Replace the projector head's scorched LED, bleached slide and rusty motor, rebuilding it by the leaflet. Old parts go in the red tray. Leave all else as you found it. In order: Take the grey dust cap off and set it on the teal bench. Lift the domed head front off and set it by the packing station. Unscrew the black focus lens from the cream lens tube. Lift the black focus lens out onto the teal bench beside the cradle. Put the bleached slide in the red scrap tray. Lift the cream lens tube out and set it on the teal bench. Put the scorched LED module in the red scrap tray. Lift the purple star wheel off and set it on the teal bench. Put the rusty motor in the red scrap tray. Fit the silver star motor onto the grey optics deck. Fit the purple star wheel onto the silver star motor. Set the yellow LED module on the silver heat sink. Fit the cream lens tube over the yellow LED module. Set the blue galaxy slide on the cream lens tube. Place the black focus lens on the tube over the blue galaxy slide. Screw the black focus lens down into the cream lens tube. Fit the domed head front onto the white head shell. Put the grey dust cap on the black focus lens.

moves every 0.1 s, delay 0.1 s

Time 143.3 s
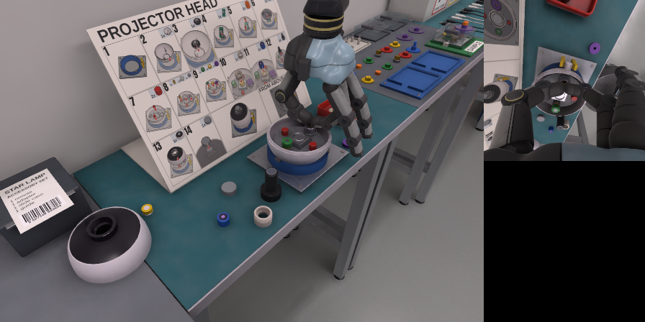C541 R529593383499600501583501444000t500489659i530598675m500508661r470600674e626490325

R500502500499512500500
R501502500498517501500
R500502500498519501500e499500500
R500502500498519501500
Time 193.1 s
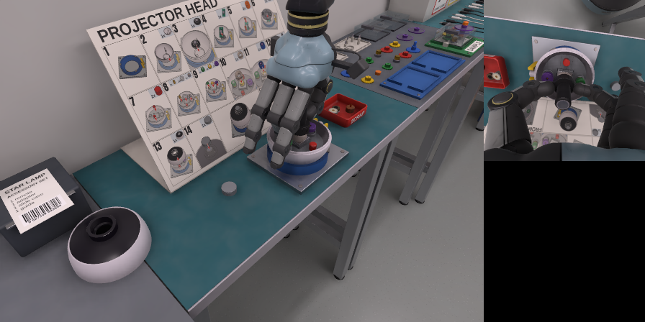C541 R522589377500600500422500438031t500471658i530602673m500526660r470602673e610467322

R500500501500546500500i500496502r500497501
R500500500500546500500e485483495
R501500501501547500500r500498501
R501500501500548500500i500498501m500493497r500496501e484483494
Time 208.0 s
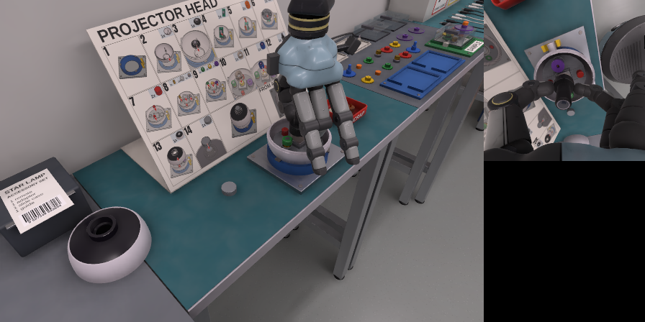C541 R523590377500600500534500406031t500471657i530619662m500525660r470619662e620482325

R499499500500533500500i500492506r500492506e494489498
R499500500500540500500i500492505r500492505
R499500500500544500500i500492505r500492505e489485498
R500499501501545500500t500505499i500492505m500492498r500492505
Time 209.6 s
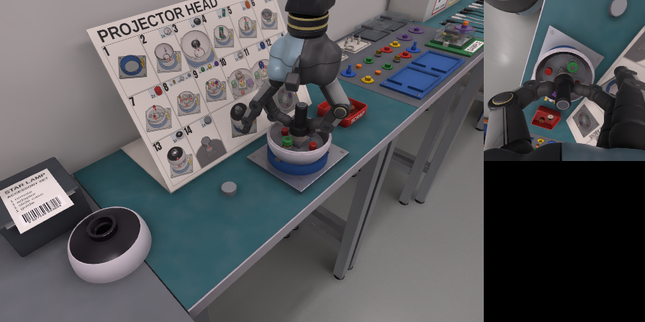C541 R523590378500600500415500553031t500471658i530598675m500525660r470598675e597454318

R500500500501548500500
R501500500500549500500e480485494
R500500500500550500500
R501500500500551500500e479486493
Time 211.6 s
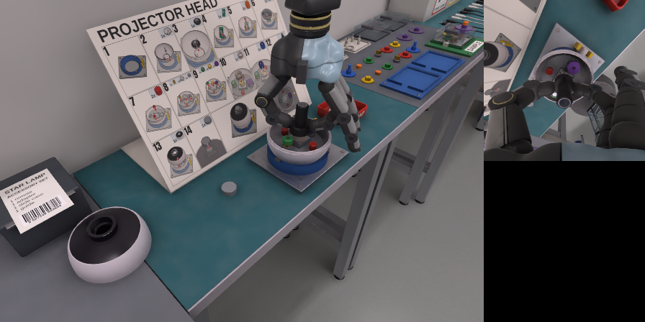C541 R523590377500600500596500471030t500471658i530598675m500525660r470598675e561435307

hold
hold
R500500500t500502499m500496498
Rt500501500m500499500
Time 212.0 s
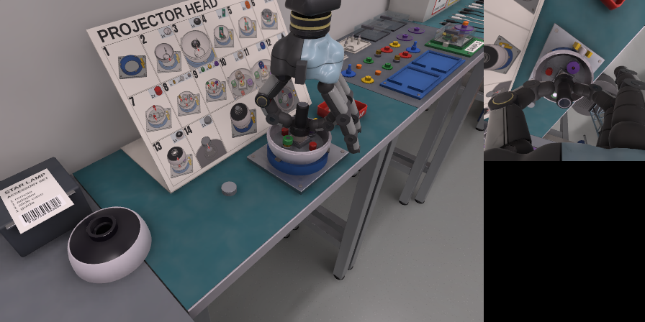C541 R523590377500600500596500471031t500471658i530598675m500525660r470598675e560435307

Rt500499500m500501500
hold
Rt500499500m500501500
Rt500498500
Rt500495500m500504500
Rt500492500i500513492m500507499r500513492
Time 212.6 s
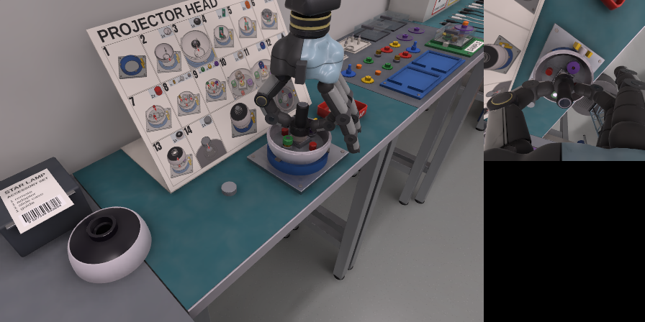C541 R523590377500600500596500471034t500470658i530598675m500527661r470598675e560435307

Rt500494500i500516490r500515491
Rt500498500i500516490m500503499r500516490
Ri500515489r500514490
Ri500512491r500511491
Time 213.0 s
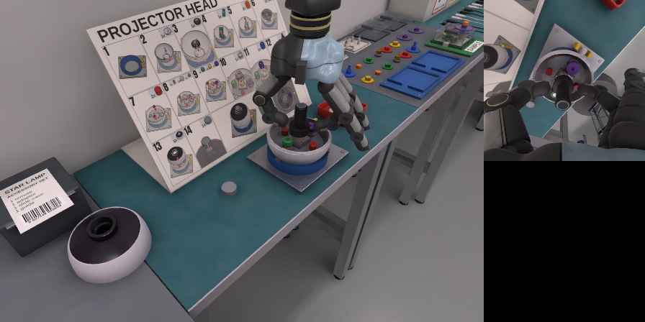C541 R523590377500600500596500471046t500464658i530616665m500533660r470615665e560435307

Rt500501500r500509492
Ri500505496
hold
Ri500501499
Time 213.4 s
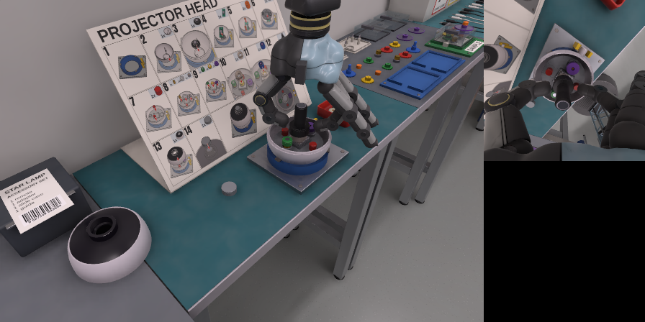C541 R523590377500600500596500471045t500465658i530625657m500533660r470624658e560435307

R500497499
R500491499
R500480500i500502498r500501500
R500467500
R499461499e505483478
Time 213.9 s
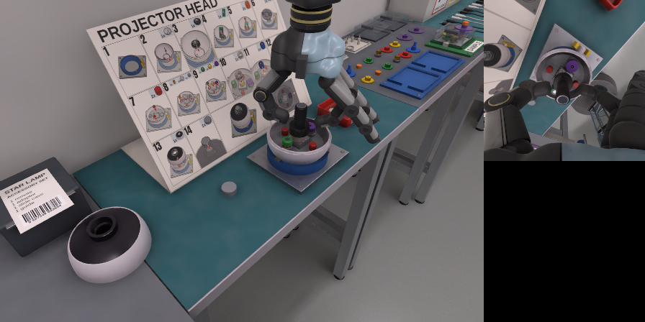C541 R523584377500600500596500471045t500465657i530623659m500533660r470625657e561432303

R497462496e505484478
R494470493500496500500
R491478490500487500500
R486484485500474500500
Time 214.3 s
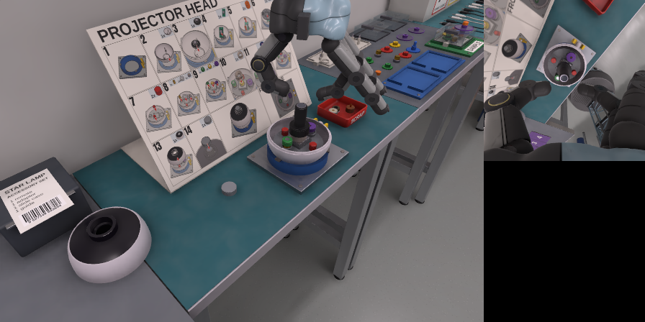C541 R521570375500600501597500475045t500465657i530623659m500533660r470625657e562426295

R479487478499461500500
R471490472499452500500e507495491
R467494470499447500500e507497495
R465498470499445500500e506500499
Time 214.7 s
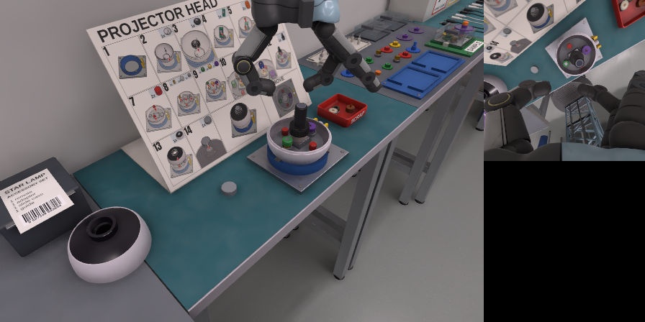C541 R512565365500600501595500532045t500465657i530623659m500533660r470625657e564423291

R463501471500445500500e504502503
R462504471500445500500e503505508
R462505472499445500500e502508513
R461507473499445500500e501511517
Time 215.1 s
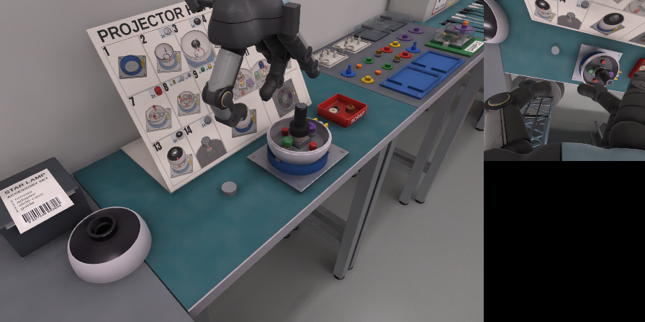C541 R497566353500600501544499590045t500465657i530623659m500533660r470625657e565425293

R460508475499445500500e499514521
R460509476499446500500e498517525
R460511477499446500500e496521528
R460512479499445500500e494524530
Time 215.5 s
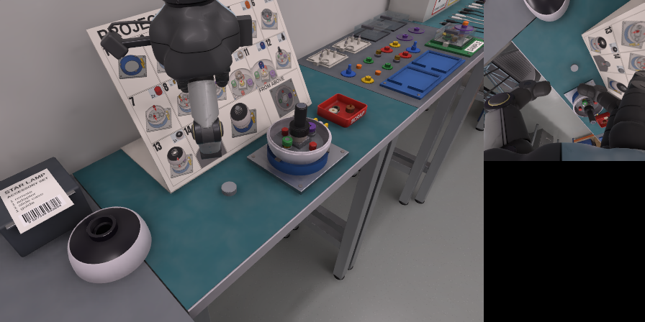C541 R481569342501600501467500595045t500465657i530623659m500533660r470625657e564431303

R459512480499445500500e491527531
R459513481499445500500e488529533
R459515481500446500500e485532533
R459517482500446501500e482535533
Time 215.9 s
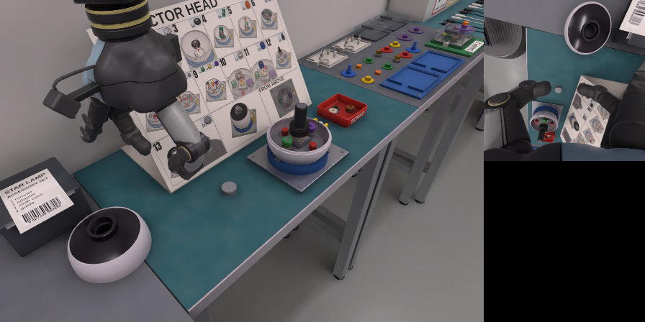C541 R467573335501600500414500552045t500465657i530623659m500533660r470625657e560440312

R459520484500445500500e479538532
R463522487500447500500e477540530
R467525489500450500500e478539527
R475523492500458500500e482533521
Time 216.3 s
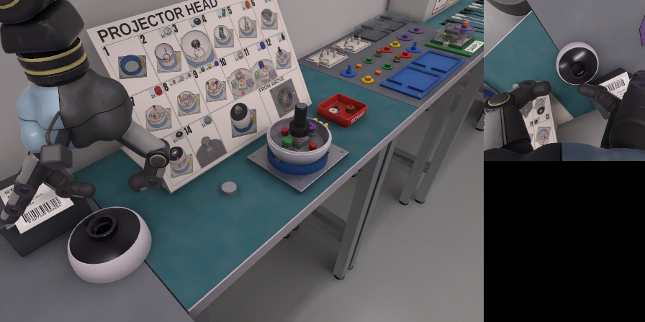C541 R449583327500600500405501468045t500465657i530623659m500533660r470625657e549460328

R486519496500471500500
R495512499500484501500
R500505499500493501500
hold
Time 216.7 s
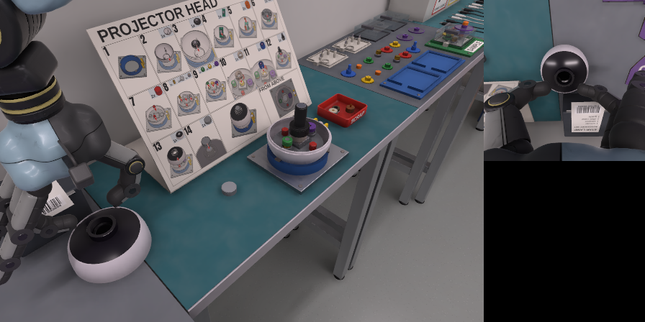C541 R443590326500600500423500436045t500465657i530623659m500533660r470625657e546467332

hold
hold
R500504500
R500510500
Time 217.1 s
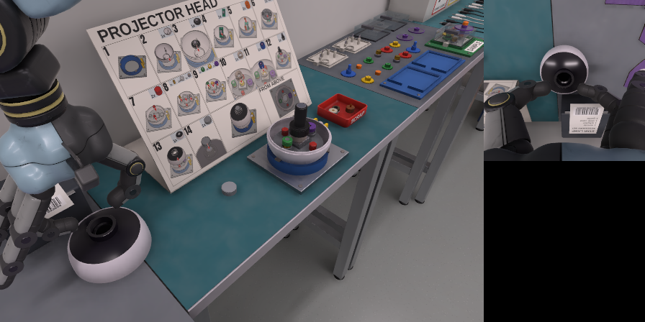C541 R443590326500600500424500435045t500465657i530623659m500533660r470625657e546467332

R500516499
R501517499
R500515499500501500500e497510505
R500511500t500503500i500502498m500499500
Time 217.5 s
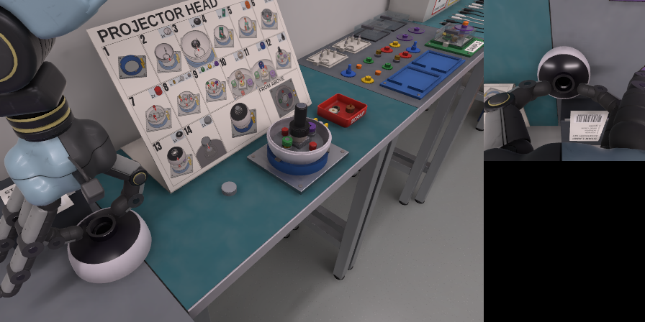C541 R444596325500600500424500435045t500465657i530623659m500533660r470625657e544470334

Rt500507500m500495500
R500501500
R500500500500499500500t500501500
Rm500500501
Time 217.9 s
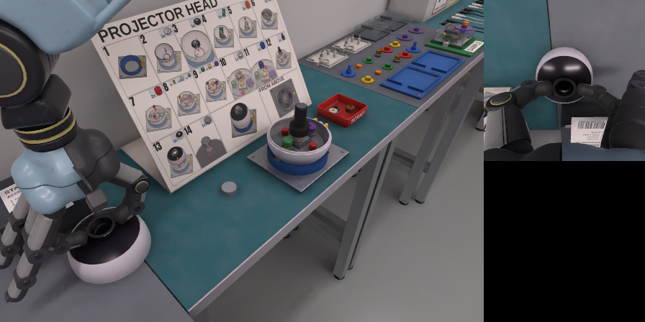C541 R444598325500600500423500436039t500468658i530622660m500531660r470625657e544471334

Rt500503499i500501499m500495499r500498502
Rt500507497i500498502m500490496r500494505
Rt500509497i500494505m500487495r500493506
Ri500492506r500492506
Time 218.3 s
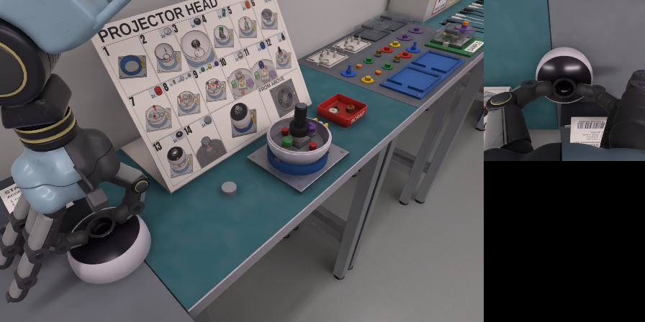C541 R443598325500600500424500435037t500469658i530620661m500529659r470622660e544471334

R500499500t500509497i500491506m500487496r500492506
R501495501i500494505r500492506
R504489503i500498501r500492505
R514481509i500501499m500487495r500492505
